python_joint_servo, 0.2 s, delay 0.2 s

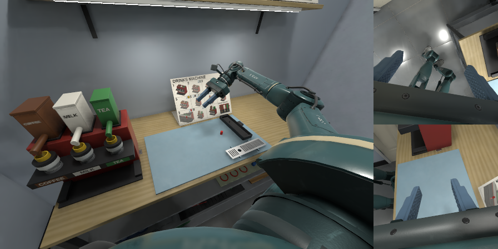R joints 75 66 -64 59 -49 93 -83, 512 -415 240, 16 78 -61, 98 -21 -1, 53. L joints 147 78 -116 108 -69 114 -108, 340 400 350, 0 -1 -100, 64 -76 1, 110. Torso joints 388. Base. Head -34 38. Camera 101 -49 529, 65 -44 -62, -56 -83 0
right.servo_j([1.308, 1.159, -1.123, 1.023, -0.852, 1.616, -1.446])
right.gripper.move(0.053)
left.servo_j([2.565, 1.367, -2.027, 1.892, -1.206, 1.997, -1.878])
left.gripper.move(0.110)
torso.move(0.388)
base.move(0.000, 0.000, 0.000)
head.move(-0.593, 0.663)

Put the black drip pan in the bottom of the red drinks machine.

right.servo_j([1.309, 1.158, -1.124, 1.022, -0.853, 1.617, -1.446])
left.servo_j([2.566, 1.368, -2.027, 1.893, -1.206, 1.997, -1.878])
base.move(-0.004, -0.018, 0.004)
head.move(-0.591, 0.662)
